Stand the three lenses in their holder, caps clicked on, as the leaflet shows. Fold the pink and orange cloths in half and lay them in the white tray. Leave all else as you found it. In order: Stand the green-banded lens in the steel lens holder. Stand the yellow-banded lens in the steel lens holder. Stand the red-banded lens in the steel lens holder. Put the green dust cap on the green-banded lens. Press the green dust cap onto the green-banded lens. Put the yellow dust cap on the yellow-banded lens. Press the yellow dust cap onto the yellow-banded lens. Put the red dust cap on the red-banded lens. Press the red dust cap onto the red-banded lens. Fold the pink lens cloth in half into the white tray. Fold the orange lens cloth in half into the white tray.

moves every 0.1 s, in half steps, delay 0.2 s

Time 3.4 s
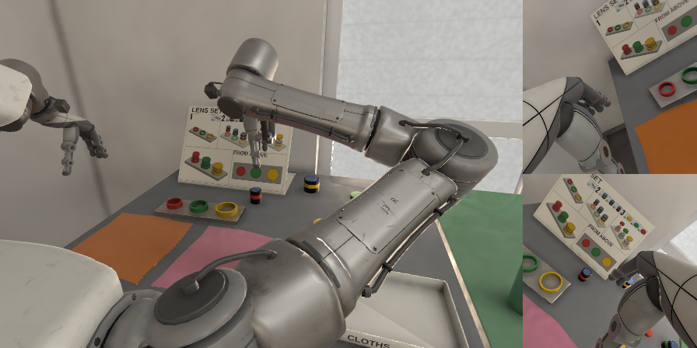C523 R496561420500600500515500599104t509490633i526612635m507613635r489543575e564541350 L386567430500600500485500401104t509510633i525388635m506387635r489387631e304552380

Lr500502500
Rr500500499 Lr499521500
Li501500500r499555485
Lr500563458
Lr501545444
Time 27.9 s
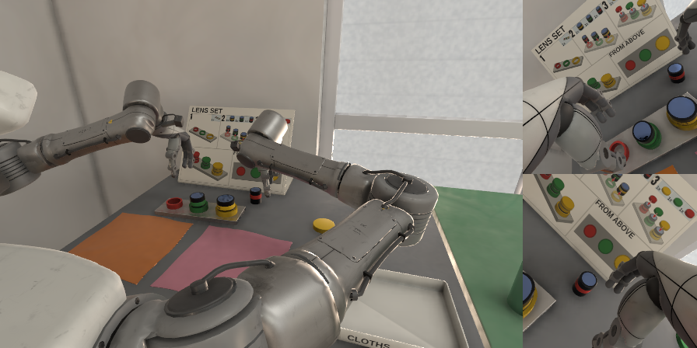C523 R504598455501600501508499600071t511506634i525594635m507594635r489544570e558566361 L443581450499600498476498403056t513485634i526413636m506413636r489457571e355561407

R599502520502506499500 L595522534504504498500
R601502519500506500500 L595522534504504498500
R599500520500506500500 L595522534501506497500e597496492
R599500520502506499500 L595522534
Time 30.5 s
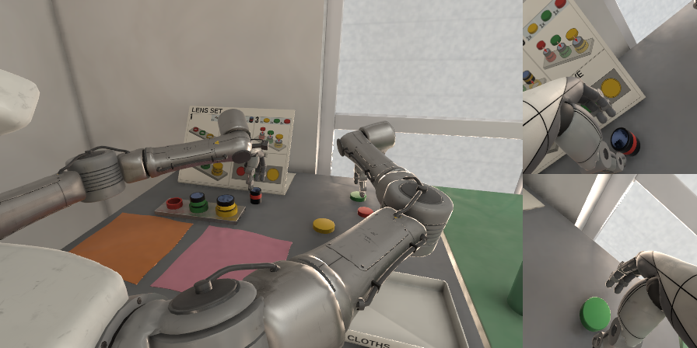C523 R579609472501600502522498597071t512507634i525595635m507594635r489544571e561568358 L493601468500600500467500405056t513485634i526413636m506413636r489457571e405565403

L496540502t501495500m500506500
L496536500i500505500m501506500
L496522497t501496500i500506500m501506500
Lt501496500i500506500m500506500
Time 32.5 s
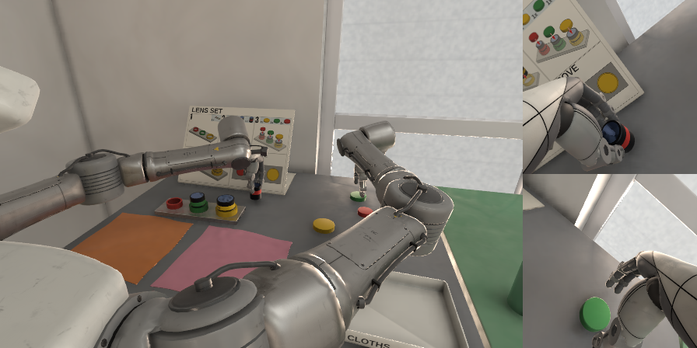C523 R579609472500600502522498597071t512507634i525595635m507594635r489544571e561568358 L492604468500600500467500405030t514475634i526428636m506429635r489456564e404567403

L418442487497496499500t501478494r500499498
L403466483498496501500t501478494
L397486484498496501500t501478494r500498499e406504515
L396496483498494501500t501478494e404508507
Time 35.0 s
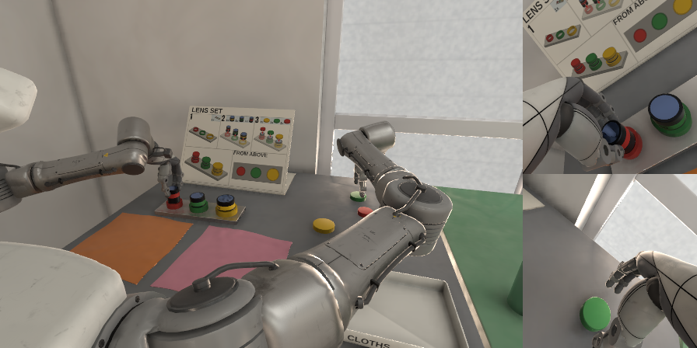C523 R579609472500600502522498597071t512507634i525595635m507594635r489544571e561568358 L428603459500600501477501403030t514475634i526428636m506429635r489453560e341573403

L499508498t499478494
L496508497t499478494
L496508497t499478494m500510496
Lt499478494m500510497
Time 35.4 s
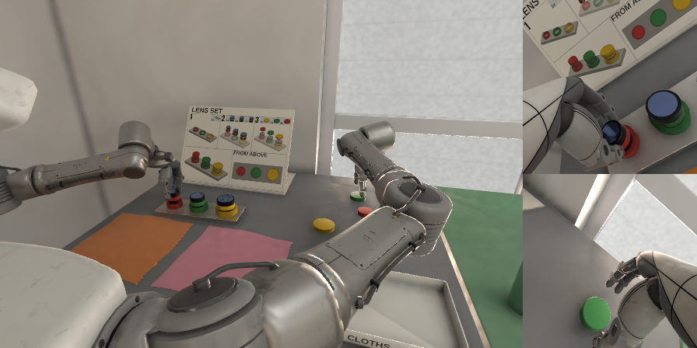C523 R579609472500600502522498597071t512507634i525595635m507594635r489544571e561568358 L428605459500600501477501403030t514475634i526428636m506429635r489453560e341575402

Lt499478494
Lt499478494
Lt498478494
R496498497t500502500i500498500m500498500 L499498498t499483496i499509497m500508497
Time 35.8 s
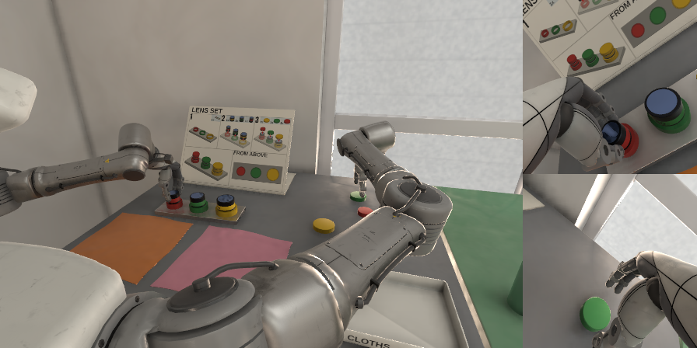C523 R579609472500600502522498597071t512507634i525595635m507594635r489544571e561568358 L428606459500600501477501403030t514475634i526428636m507429636r489453560e340576402

R497512499t501506500i500495500m500495500 L499500498t499494499i500503499m500503499
R496526500 Lt500501500i500499500m500499500
R496532502t501505500i500495500m500495500
R496530502t501504500i500495500m500495500 L496494497i499499500m500499500
R497516499t501504500i500495500m500495500 L494474494t500501500i500499500m500499500
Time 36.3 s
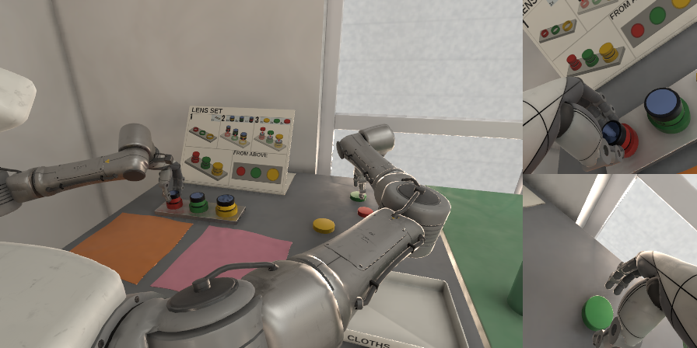C523 R578612472500600502522498597063t512512634i525591635m507590635r489544571e560569358 L428606459500600501477501403032t514476634i526427636m507428636r489453560e341576402

Rt501504500i500495500m500495500 L490452485t500502500i500497500m500497500
R498502496i500495500m500495500 L475442461500498500500t499506500i500491500m500491500r500501503
Rt501504500i500495500m500495500 L459446436500494500500t499508500i499489499m500488499r500501506
Rt501505500i500495500m500495500 L448454419499494498500t498510500i500489500m500488499r500501506e443474478
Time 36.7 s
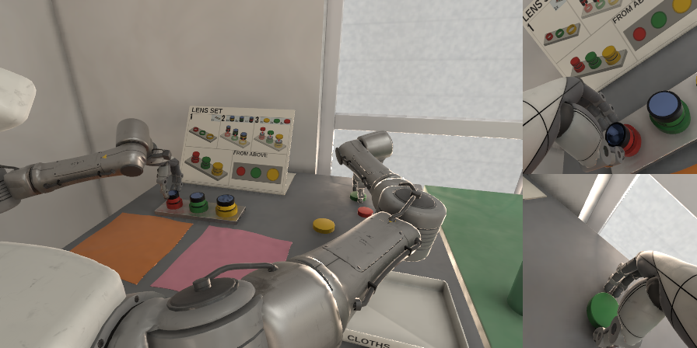C523 R578616472500600502522498597054t513514634i525585635m507585635r489544571e560571359 L428601458500600501477501403036t514477634i526425636m507426636r489453560e340573402

Ri500495500m500495500 L443464410497494499500i500493500r500501506
Rt500501500i500495500m500495500 L441470409496492502500t499503500m500496500r500502505
Ri500499500m500499500 L446474415496492502500r500502504
Rt501514499i499495499m500494498r500500499 L457478432t500499500
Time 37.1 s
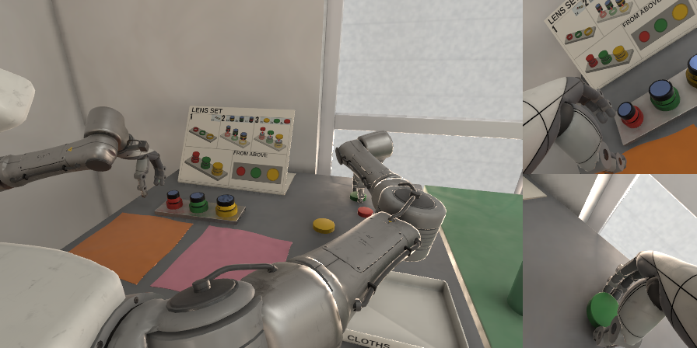C523 R578616472500600501522499597048t513515634i526579636m506579636r489544571e560571359 L418592442501600502481502402059t512487634i526413636m507413635r489455567e329568398

Rt502528495i499489497m500489496r500500497 L470484452
Rt503537491i498484496m500485494 L484492474498498501500
Rt503536491r500500497
Rt503537491i498483496m499485495r500500497
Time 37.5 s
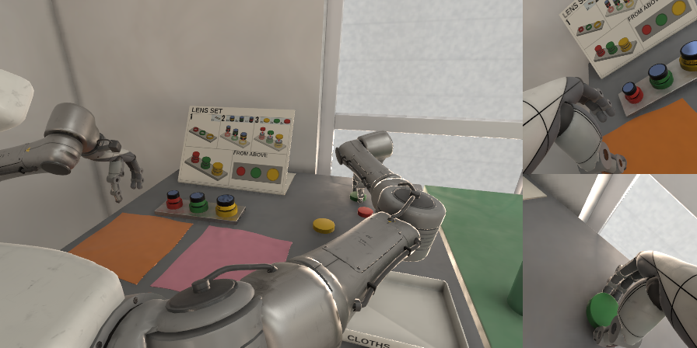C523 R578616472500600501522499597045t513516634i525577635m507577635r489544570e560571359 L409587428500600501484501401060t512488634i526411636m507411635r489457571e320565393

Rt503537490r500500497
Rt503537490r500500497 L499498498
Rt503537490r500501497
R497490499t503537490r500501497
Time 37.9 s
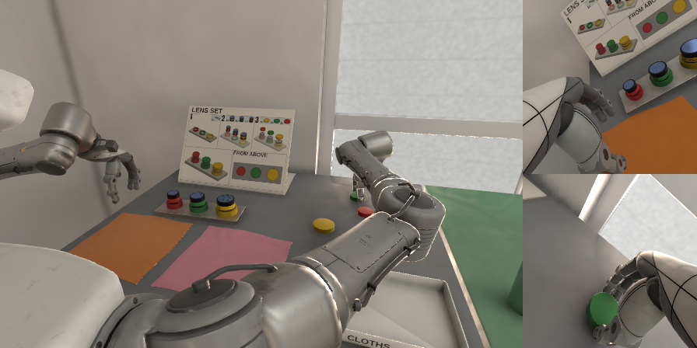C523 R578616472500600501522499597043t513517634i526577635m506575635r489544566e560571359 L408587427500600501485501401060t512487634i526411636m507411635r489457571e319564393

R496470497t503537490r500501497
R487440498t503533492i498484496m500486496
R474416493t502526495i499487497m501489497r500501498e501460502
R449414489t502526495e504460500
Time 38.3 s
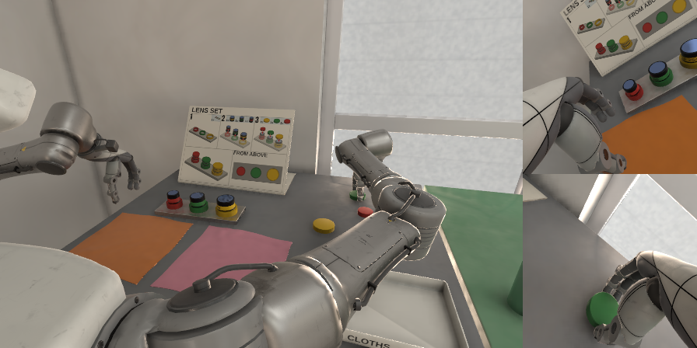C523 R578614472500600501522499597043t513517634i526577635m506576635r489545562e560570359 L408587427500600500485500401060t512487634i526411636m507411635r489457571e319564393

R426430485500498500500t502528494i498486497m500488496r500502499e506472494
R407454486500496500500t502532492i498485496m499487495e504484495
R397478484500494500500t503535491i497483496m499485495
R391492483t503536490i498482495m499484494
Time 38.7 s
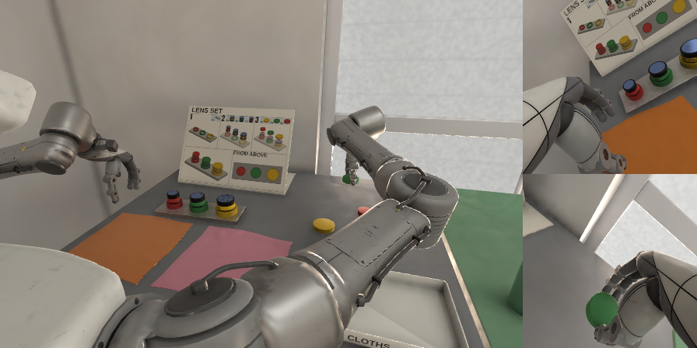C523 R568598471501600502522498598044t513517634i526577635m507576635r489546560e562563357 L408587427500600501485501401060t512487634i526411636m507411635r489457571e319564393

R391498483499496503500t503536490
R391498483499494503500t503536490
R391498483498494501500t503536490
R390498484498494501500t503536490e479502525
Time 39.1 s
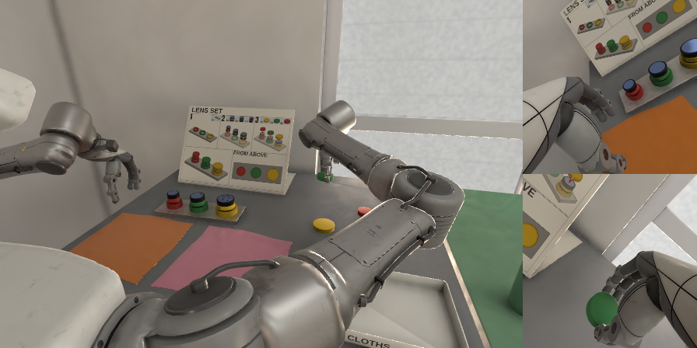C523 R546595468501600503519497598043t513518634i526577635m506576635r489547560e563563356 L408587427500600500485500401060t512487634i526411636m507411635r489457571e319564393

R391498483498494501500t503536490e476504526
R391498483500494500500t503536490e473504530
R391498483t503536490e469504535
R391498483498494501500t503536490e463504537
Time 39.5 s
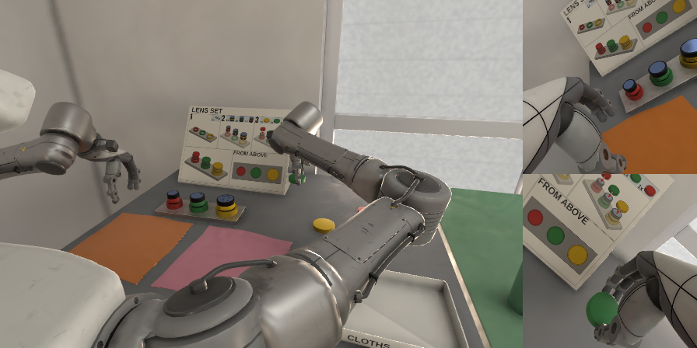C523 R523595464501600502515498599043t513518634i526578635m506576635r489547560e560564360 L408587427500600500485500401060t512487634i526411636m507411635r489457571e319564393

R394498484498494501500t503536490e460506539
R394496484501494502500t503536490e459502538
R393500482501494502500t503536490
R393498482t503536490
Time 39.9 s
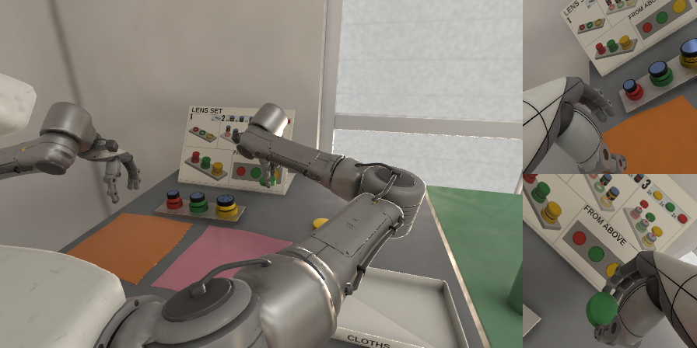C523 R500595461501600502511498599043t513518634i526577635m506576635r489547560e553564366 L408587427500600500485500401060t512487634i526411636m507411635r489457571e320565393

R394500484498496501500t503536490
R394496484498494501500t503536490m500485495
R393498482500494500500t503536490
R398498482500494500500t502533492i497483496m500486496e437500535
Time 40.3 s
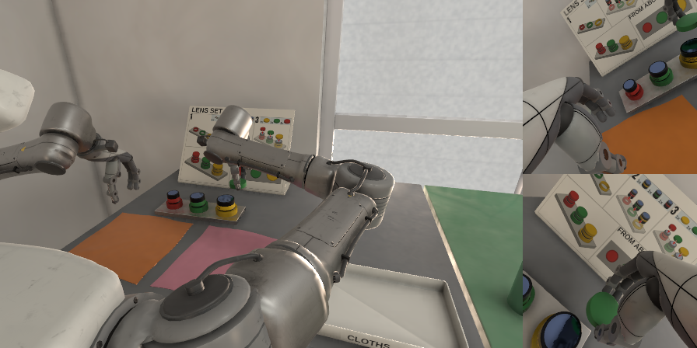C523 R478595458500600502508498600043t513518634i526577635m506576635r489547560e543565374 L408587427500600500485500401060t512487634i526411636m507411635r489457571e319564393

R401498484t502534491i497482495m500485495e433494535
R421506487500496500500t503536490
R451520489t502533492i498483496m500486495
R478520493t502536490i498481495m500484494
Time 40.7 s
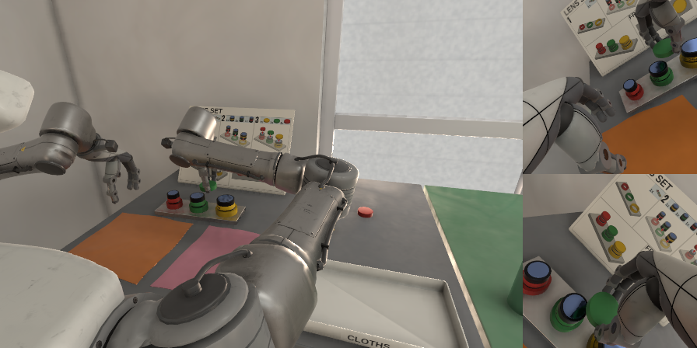C523 R455595455500600502504498600043t513518634i526578635m506576636r489547560e529564382 L408587427500600500485500401060t512487634i526411636m507411635r489457571e319564393

R495512496t501528494i498485497m500488496
Rt501526495i498487497m500489497
Rt501526495
Rt501526495
